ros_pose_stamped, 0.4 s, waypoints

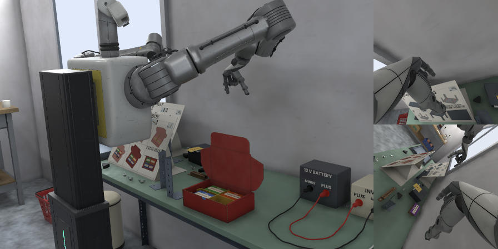R 616 -39 379, 28 -1 -96, 1 100 -1, 62, tips 10 -3 134, 16 104 136, 6 46 80, -11 44 71. L 619 422 393, 0 0 -100, -94 -34 0, 57, tips 10 -1 134, 16 -101 136, 7 -47 80, -11 -43 71. Base. Camera -590 -1201 613, 61 76 -22, 77 -63 -5
right_pose: {position: {x: 0.6162, y: -0.0387, z: 0.3788}, orientation: {x: 0.003, y: 0.990, z: -0.003, w: 0.142}}
right_gripper: {position: 0.0623}
right_thumb: {thumb_x: 0.0097, thumb_y: -0.0034, thumb_z: 0.1344}
right_index: {index_x: 0.0162, index_y: 0.1037, index_z: 0.1361}
right_middle: {middle_x: 0.0065, middle_y: 0.0465, middle_z: 0.0803}
right_ring: {ring_x: -0.0108, ring_y: 0.0440, ring_z: 0.0710}
left_pose: {position: {x: 0.6186, y: 0.4216, z: 0.3929}, orientation: {x: 0.819, y: -0.573, z: -0.001, w: 0.002}}
left_gripper: {position: 0.0573}
left_thumb: {thumb_x: 0.0104, thumb_y: -0.0007, thumb_z: 0.1340}
left_index: {index_x: 0.0164, index_y: -0.1010, index_z: 0.1359}
left_middle: {middle_x: 0.0072, middle_y: -0.0474, middle_z: 0.0798}
left_ring: {ring_x: -0.0108, ring_y: -0.0432, ring_z: 0.0709}
base: {forward: 0.0000, left: 0.0000, turn_left: 0.000}

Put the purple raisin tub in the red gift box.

right_pose: {position: {x: 0.6817, y: 0.0635, z: 0.3563}, orientation: {x: 0.004, y: 0.989, z: -0.002, w: 0.147}}
right_gripper: {position: 0.0650}
right_thumb: {thumb_x: 0.0096, thumb_y: -0.0050, thumb_z: 0.1333}
right_index: {index_x: 0.0163, index_y: 0.1064, index_z: 0.1353}
right_middle: {middle_x: 0.0065, middle_y: 0.0476, middle_z: 0.0804}
right_ring: {ring_x: -0.0108, ring_y: 0.0429, ring_z: 0.0710}
left_pose: {position: {x: 0.6182, y: 0.4218, z: 0.3931}, orientation: {x: 0.819, y: -0.573, z: -0.001, w: 0.002}}
left_gripper: {position: 0.0575}
left_thumb: {thumb_x: 0.0106, thumb_y: -0.0009, thumb_z: 0.1341}
left_index: {index_x: 0.0164, index_y: -0.1011, index_z: 0.1359}
left_middle: {middle_x: 0.0072, middle_y: -0.0474, middle_z: 0.0799}
left_ring: {ring_x: -0.0109, ring_y: -0.0438, ring_z: 0.0704}
base: {forward: 0.0002, left: 0.0001, turn_left: 0.001}
